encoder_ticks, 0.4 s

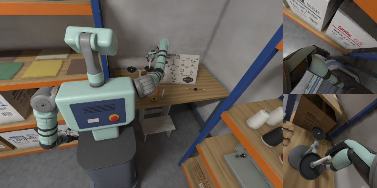R joints 56 41 21 58 109 -141 -11, 567 -419 1023, 1 0 -100, 50 86 1, 16, tips 13 25 104, 20 53 106, 5 54 106. L joints -10 18 -5 53 94 -47 30, 195 261 505, 6 -90 -43, -42 -42 81, 81, tips 13 10 103, 18 -89 104, 3 -89 105. Torso joints 264. Base. Camera -460 -79 1657, 69 -19 -70, -21 -98 6
2689,2514,2292,2711,3288,440,1927,16,13,25,104,20,53,106,5,54,106,1933,2248,1991,2647,3116,1515,2392,81,13,10,103,18,-89,104,3,-89,105,264,0,0,2048

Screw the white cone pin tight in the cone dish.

2689,2514,2292,2711,3287,441,1928,7,13,25,104,20,46,106,5,46,106,1933,2248,1991,2647,3116,1515,2392,81,13,10,103,18,-89,104,3,-89,105,264,0,0,2048
